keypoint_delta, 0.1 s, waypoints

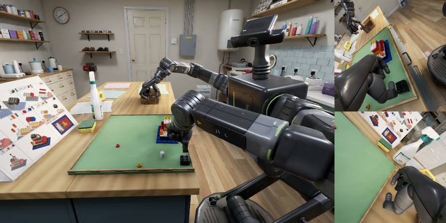R -104 278 934, -4 100 -1, -98 -4 -22, 12, tips 18 28 106, 17 66 107, 6 43 74, -10 40 66, -21 39 60. L 57 327 507, -1 100 5, 12 5 -99, 13, tips 17 -28 106, 17 -67 108, 7 -44 74, -10 -40 66, -21 -39 59. Base. Camera 392, 0 35 94, 100 -1 0

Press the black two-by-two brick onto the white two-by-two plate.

R500500500504501501496500499t500502499i501500499m500500500r500499499l500500500 L504513483497499502506500494t500500499i500500500m500500500l500500499 B500500501
